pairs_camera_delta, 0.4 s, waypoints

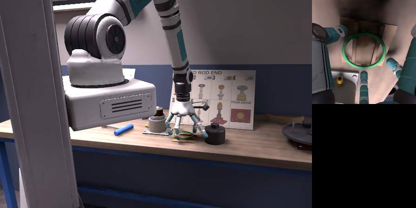R 124 127 1142, 4 97 25, -90 15 -42, 98, tips 0 -57 147, 113 -36 129, 34 46 147, -33 46 147, -111 -36 131. Camera 1268, -4 -97 -26

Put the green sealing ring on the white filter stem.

position x=+1 y=+5 z=+2 rotation rx=+0.1 ry=+0.0 rz=+0.0 grip=-1 thumb thumb_x=+0 thumb_y=+2 thumb_z=+0 index index_x=-1 index_y=+0 index_z=+1 middle middle_x=-1 middle_y=-1 middle_z=+0 ring ring_x=+1 ring_y=-1 ring_z=+0 little little_x=-2 little_y=-1 little_z=-2
